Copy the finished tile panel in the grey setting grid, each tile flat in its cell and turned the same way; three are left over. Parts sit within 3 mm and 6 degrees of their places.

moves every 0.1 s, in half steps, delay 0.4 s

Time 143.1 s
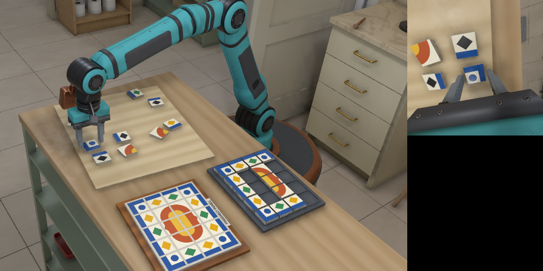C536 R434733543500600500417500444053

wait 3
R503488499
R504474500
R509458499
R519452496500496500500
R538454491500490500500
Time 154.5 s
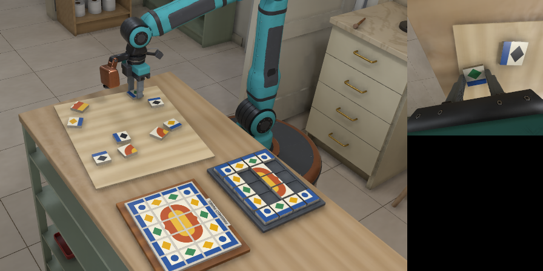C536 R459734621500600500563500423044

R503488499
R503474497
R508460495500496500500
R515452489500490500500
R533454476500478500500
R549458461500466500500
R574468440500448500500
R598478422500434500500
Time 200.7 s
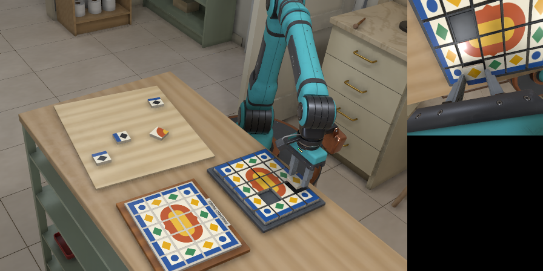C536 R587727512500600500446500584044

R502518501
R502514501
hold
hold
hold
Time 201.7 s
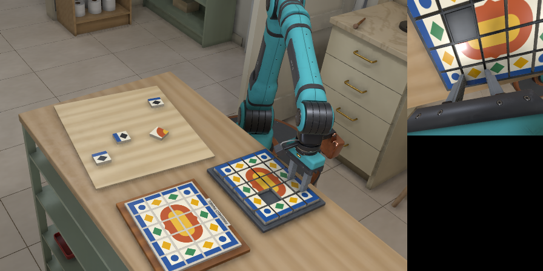C536 R587731512500600500446500584053

hold
R502500501
R502490501
R502478501
R497470503
R489468507500504500500
R468470518500510500500
R446474529500516500500
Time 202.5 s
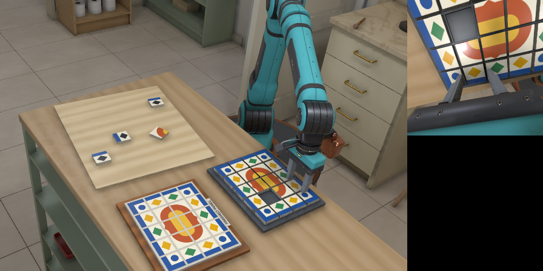C536 R587730512500600500446500584053

R416480545500526500500
R393486558500532500500
R366492571500540500500
R351496578500544500500
R342500583502548501500
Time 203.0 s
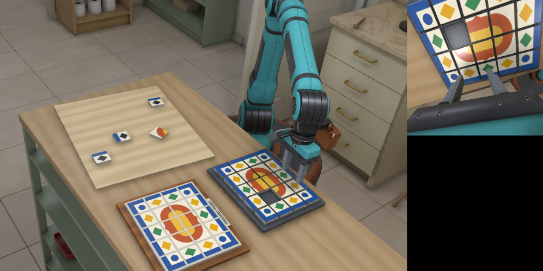C536 R579724516500600500452500588053

R339502584501550503500
R339502586501550503500
R339502586501550503500
R339502586501550503500
R337502586501548503500
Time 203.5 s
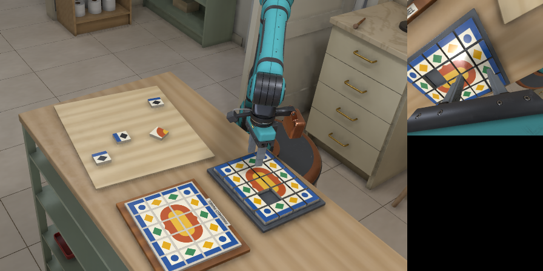C536 R550722531501600500481500598053

R337504586501548503500
R339504586501548503500
R347508583501546503500
R358514576501544503500
R381520564499536502500
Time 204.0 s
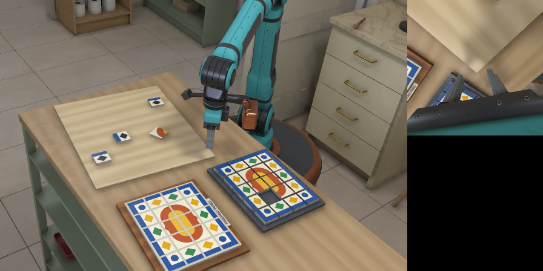C536 R517723548501600500515500599053

R406524550499530502500
R436522533501520503500
R461520519501512503500
R481516510
R494514504
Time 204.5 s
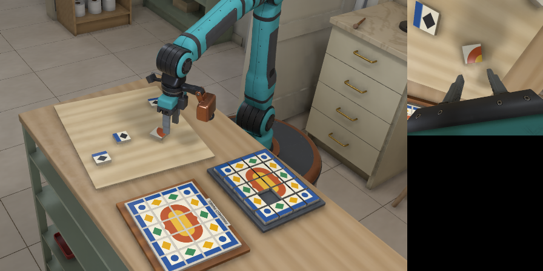C536 R489725563501600499542500591053

hold
hold
hold
hold
R503512499500502500500
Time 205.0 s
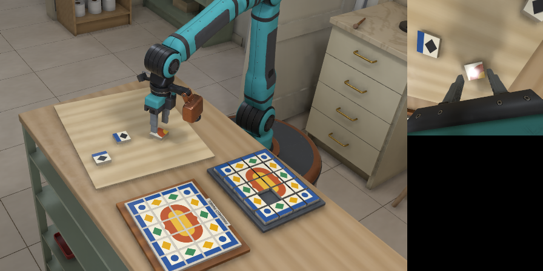C536 R484728565500600500547500588053

R503524499
R503530499
R503528499
R503520499
hold
R503508499
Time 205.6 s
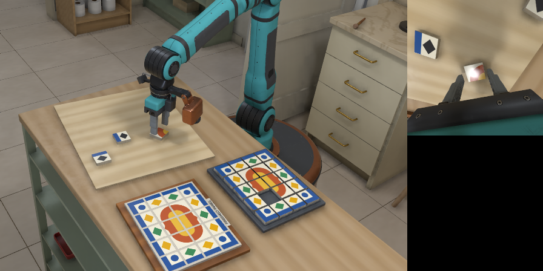C536 R484731565500600500547500588053

R503504499500500500482
hold
hold
hold
hold
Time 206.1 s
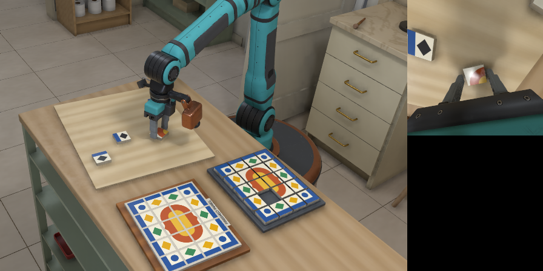C536 R484734565500600500548500588045

hold
R503488499
R503474499
R508458497
R514452490500496500500
R530454477500490500500
R547462462500482500500
R571470443500474500500
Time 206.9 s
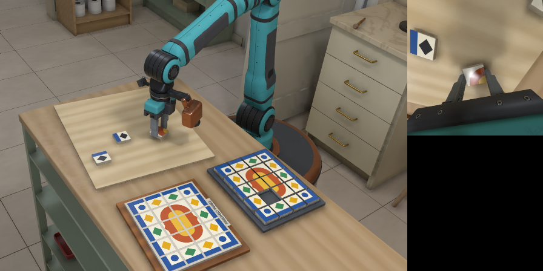C536 R484731565500600500548500588044

R590480427500468500500
R609488411500460500500
R621496401500456500500
R630500393501452498500
R633502392501450498500
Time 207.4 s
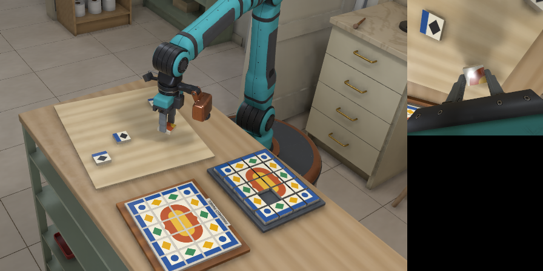C536 R494723557500600500536500593044

R635502393501450498500
R633502392498450499500
R633502392498452499500
R634500390498452499500
R634504390501452498500
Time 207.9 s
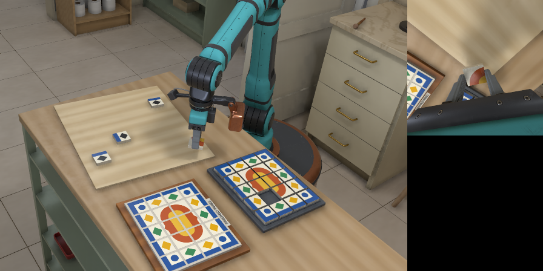C536 R518722537499600501504499600044

R633506392501450498500
R626510398501452498500
R617514406499456497500
R598520422498464499500
R577524437498472499500
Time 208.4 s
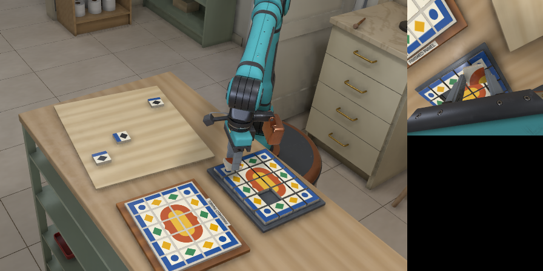C536 R545722516499600500471499596044

R553524456498480499500
R534518472
R518514486500494500500
hold
hold
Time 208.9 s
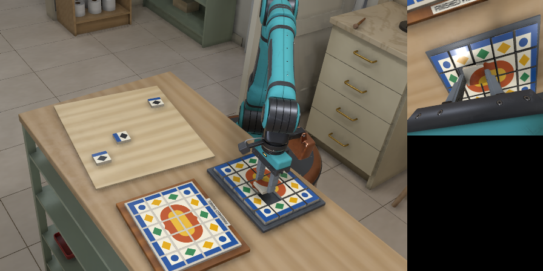C536 R564725500500600500448500586044

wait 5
R502510501
R502518501
R502524501
R503522499
R503516499
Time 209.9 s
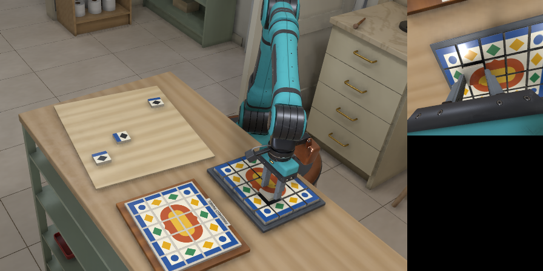C536 R566727499500600500446500584044

R503512499
hold
hold
hold
hold
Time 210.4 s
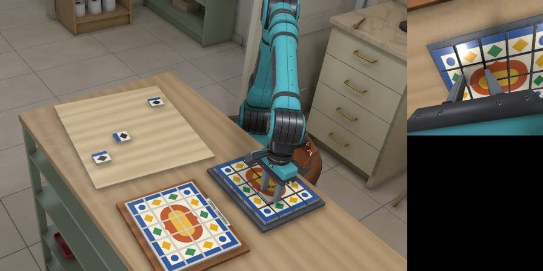C536 R566731499500600500446500584044

R502502501500500500510
R502500501500500500509
hold
hold
hold
hold
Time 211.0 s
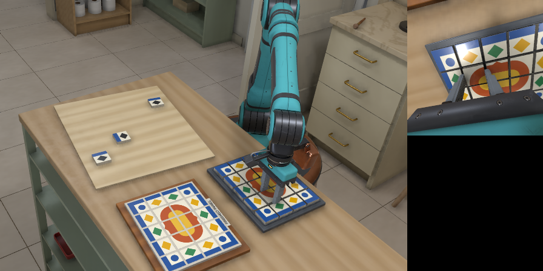C536 R566731499500600500446500584054

R503496499
R503482499
R501476503
R498476506
R490480515
R479476526
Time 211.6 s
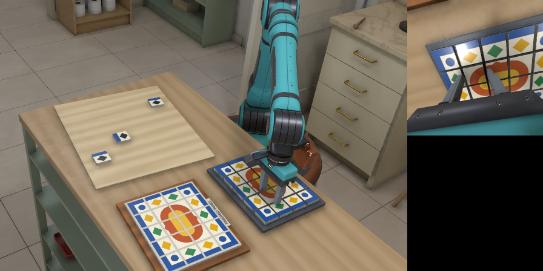C536 R566730499500600500446500584053

R464468544
R449456562
R436448578
R425444589
R418448597
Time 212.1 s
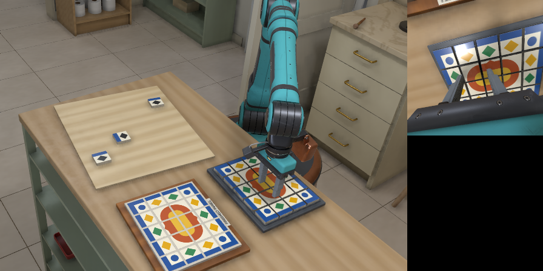C536 R563725502500600500446500584053

R415454600
R414460602
R414468602
R415474600
R417482601
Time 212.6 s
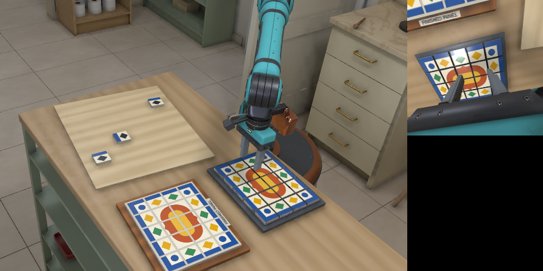C536 R548714520500600499446501584053

R417486599
R423492595
R432496583
R445500567
R460500549
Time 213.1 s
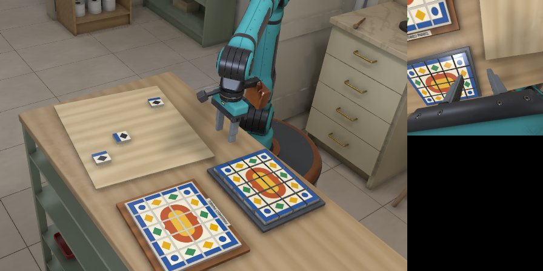C536 R530709540500600499446501584053

R475502531
R487502518
hold
hold
hold
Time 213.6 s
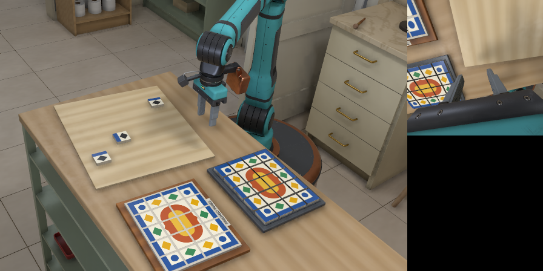C536 R519708553500600500446501584053

hold
R503500499
hold
hold
hold
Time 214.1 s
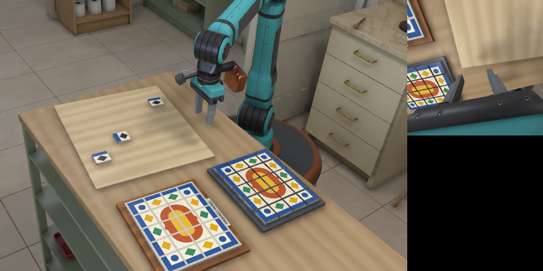C536 R518708554500600500446500584053

hold
hold
hold
hold
hold
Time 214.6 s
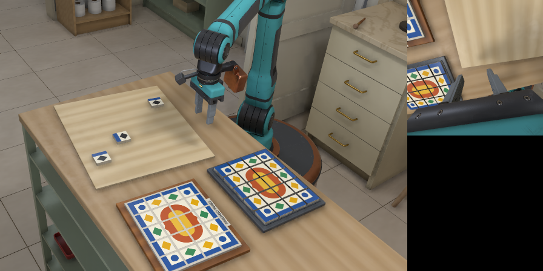C536 R518708554500600500446500584053

done
